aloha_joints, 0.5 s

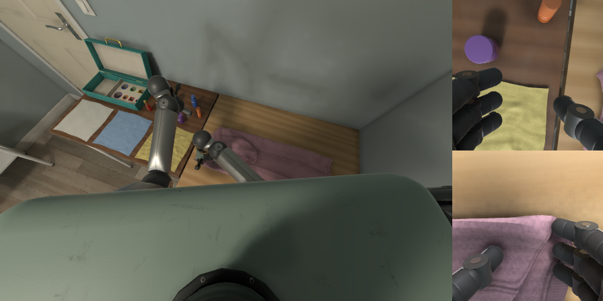R joints 7 -7 -39 84 -12 -95 -15, 399 71 23, -1 0 -100, 39 92 -1, 44, tips 0 -31 145, 23 30 146, 0 30 147, -23 30 147. L joints 20 -2 -8 91 29 -99 48, 613 186 154, 22 -10 -97, -38 -93 1, 45, tips 0 33 144, 23 -31 146, 0 -31 146, -23 -31 146. Torso joints 864. Base. Head -4 66. Camera 114 -3 787, 40 -3 -91, -7 -100 0
[0.355, -0.041, -0.131, 1.582, 0.504, -1.720, 0.833, 0.36, 0.000, 0.033, 0.144, 0.023, -0.031, 0.146, 0.000, -0.031, 0.146, -0.023, -0.031, 0.146, 0.117, -0.128, -0.684, 1.470, -0.211, -1.652, -0.267, 0.35, 0.000, -0.031, 0.145, 0.023, 0.030, 0.146, 0.000, 0.030, 0.147, -0.023, 0.030, 0.147, 0.864, 0.000, 0.000, 0.000, -0.070, 1.151]

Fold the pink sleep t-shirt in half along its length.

[0.357, -0.042, -0.130, 1.578, 0.504, -1.720, 0.833, 0.36, 0.000, 0.032, 0.144, 0.023, -0.031, 0.146, 0.000, -0.031, 0.146, -0.023, -0.031, 0.146, 0.122, -0.128, -0.685, 1.450, -0.210, -1.634, -0.267, 0.34, 0.000, -0.030, 0.145, 0.023, 0.028, 0.146, 0.000, 0.028, 0.146, -0.023, 0.028, 0.147, 0.864, 0.000, 0.000, 0.000, -0.073, 1.150]
